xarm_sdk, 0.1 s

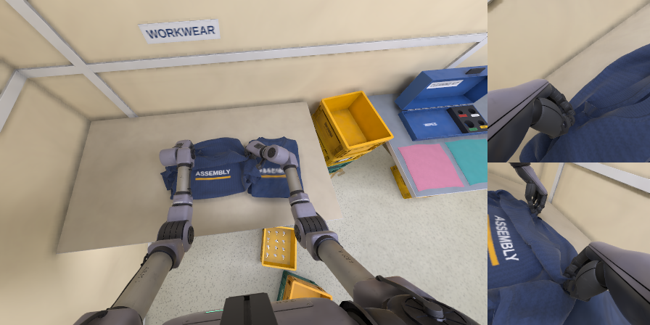R 559 -74 60, 1 18 -98, 84 54 10, 0, tips 13 44 122, 21 55 125, 5 55 125, -11 50 122, -29 51 109. L 618 233 52, 0 -7 -100, -100 3 0, 0, tips 16 -47 121, 21 -58 126, 5 -55 125, -11 -50 122, -29 -51 109. Base. Camera 216 -6 868, 36 -4 -93, -11 -99 0
right.set_servo_cartesian([559.0, -74.0, 59.6, 174.0, -8.4, 123.7])
right.set_gripper_position(0)
right.move_thumb(12.9, 44.2, 122.3)
right.move_index(21.1, 54.8, 124.8)
right.move_middle(5.0, 55.3, 124.7)
right.move_ring(-11.0, 49.7, 121.8)
right.move_little(-29.0, 51.4, 109.2)
left.set_servo_cartesian([618.2, 233.4, 51.7, -179.8, -4.2, -92.0])
left.set_gripper_position(0)
left.move_thumb(16.1, -47.2, 121.1)
left.move_index(21.4, -58.4, 125.9)
left.move_middle(5.0, -55.2, 124.7)
left.move_ring(-11.0, -49.7, 121.6)
left.move_little(-28.9, -51.1, 109.4)
base.move(0.0, 0.0, 0.0)

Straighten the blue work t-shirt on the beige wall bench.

right.set_servo_cartesian([558.6, -74.0, 59.0, 174.1, -8.4, 123.7])
right.move_thumb(21.3, 81.4, 98.3)
right.move_index(19.1, 31.8, 112.9)
right.move_middle(5.0, 43.4, 118.8)
right.move_ring(-11.1, 49.9, 121.8)
right.move_little(-29.2, 51.5, 109.2)
left.set_servo_cartesian([618.0, 233.5, 51.6, -179.8, -4.2, -92.0])
left.move_thumb(21.1, -79.9, 99.9)
left.move_index(19.5, -31.9, 113.4)
left.move_middle(5.0, -44.8, 119.1)
left.move_ring(-11.2, -49.6, 121.6)
left.move_little(-29.3, -50.9, 109.4)
base.move(5.4, 0.0, 0.0)
